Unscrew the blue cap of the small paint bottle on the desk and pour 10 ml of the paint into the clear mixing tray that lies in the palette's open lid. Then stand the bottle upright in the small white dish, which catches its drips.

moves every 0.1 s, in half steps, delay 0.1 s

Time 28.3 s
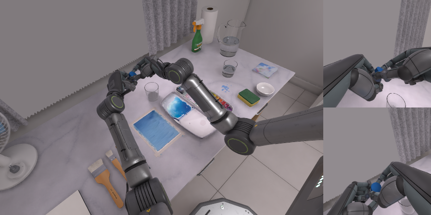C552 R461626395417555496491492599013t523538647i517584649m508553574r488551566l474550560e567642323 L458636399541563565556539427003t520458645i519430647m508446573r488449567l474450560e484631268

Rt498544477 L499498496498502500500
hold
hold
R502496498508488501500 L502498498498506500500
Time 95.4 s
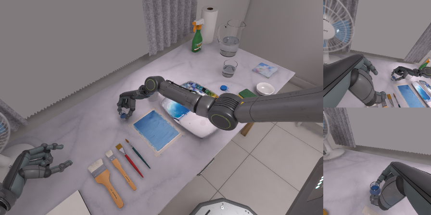C552 R441674378463582455422499563018t518530648i518579649m508552577r489549569l475548562e552625339 L409633305562557554565500424038t518483648i518406649m507448588r489452578l474453570e439628189

R536426509504492497500
R559424520506482497500r499501498l500501499
R581432527508476497500
R598444533510470497500
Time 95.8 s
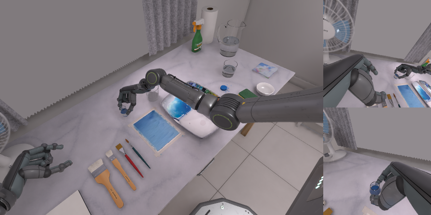C552 R446664380467583456419499558018t518530648i518579649m508553575r488550567l474549561e556627342 L409633305562557554565500424038t518483648i518406649m507448588r489452578l474453570e439628189

R606454534510468497500
R610460535510466497500
R610464535509464495500
R612474535511464494500
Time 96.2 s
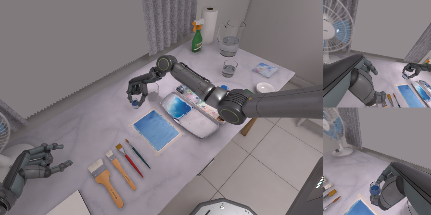C552 R463657386476586456410497544018t518530648i518579649m508553575r488550567l474549561e566628349 L409632305562557554565500424038t518483648i518406649m507448588r489452578l474453570e439628189

R612484535511464494500
R614498536511466494500
R614506536510466497500
R614514536510466497500
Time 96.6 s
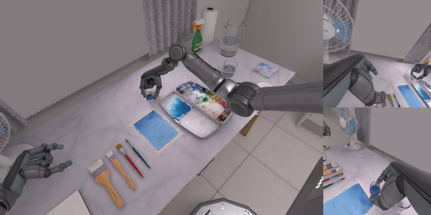C552 R480655392487590459403498526018t518530648i518579649m508553575r488550567l474549561e577627357 L409632305562557554565500424038t518483648i518406649m507448588r489452578l474453570e439628189

R612520535510466497500
R608524533513464494500
R602526532517466494500
R580524523527474494500
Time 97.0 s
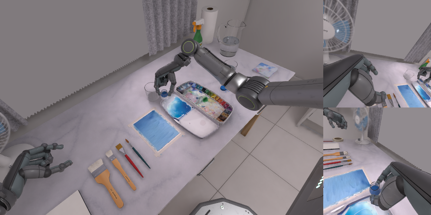C552 R498659398496593463400499507018t518530648i518579649m508553575r488550567l474549561e586626362 L409632305562557554565500424038t518483648i518406649m507448588r489452578l474453570e439628189

R557524514538486497500
R533524503546494498500
R516524498548498499500
R507524493550498499500
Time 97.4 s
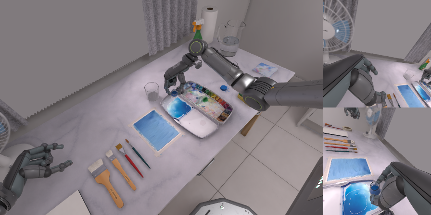C552 R507663401500598483400500498018t518530648i518579649m508553575r488550567l474549561e593631358 L409632305562557554565500424038t518483648i518406649m507448588r489452578l474453570e439628189

R501524492550500499500
R501524490550500499500
R501524490550500499500
R503524492548500499500
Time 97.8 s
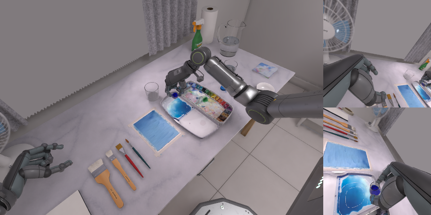C552 R508668402501599510400501498018t518530648i518579649m508553575r488550567l474549561e594640346 L409632305562557554565500424038t518483648i518406649m507448588r489452578l474453570e439628189

R503524492546500499500
R503520493538500501500
R501516494530500500500
R501510496526498500500
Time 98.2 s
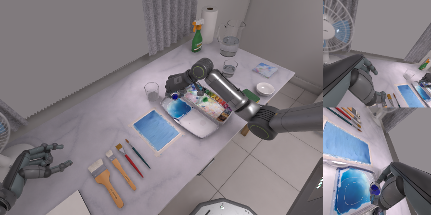C552 R508671402500595532400501498018t518530648i518579649m508553575r488550567l474549561e594645337 L409632305562557554565500424038t518483648i518406649m507448588r489452578l474453570e439628189

R501508494524498501500
R503504493524500501500
R503504492524500501500
R503504493526500500500
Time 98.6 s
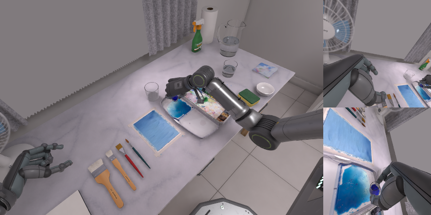C552 R508673401500589547400501498018t518530648i518579649m508553575r488550567l474549561e593650327 L409633305562557554565500424038t518483648i518406649m507448588r489452578l474453570e439628189

R501504494526500500500
R503506493526500498500
R501506494524500501500
R503506493524500501500
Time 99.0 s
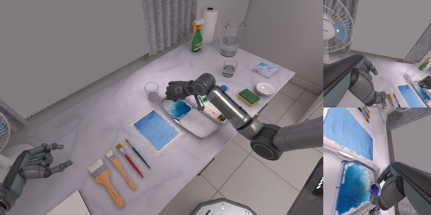C552 R508673401500581559400501498018t518530648i518579649m508553575r488550567l474549561e593652318 L409632305562557554565500424038t518483648i518406649m507448588r489452578l474453570e439628189

R501506494524500501500
R503508493526500500500
R501506492524500499500
R503506493518500499500
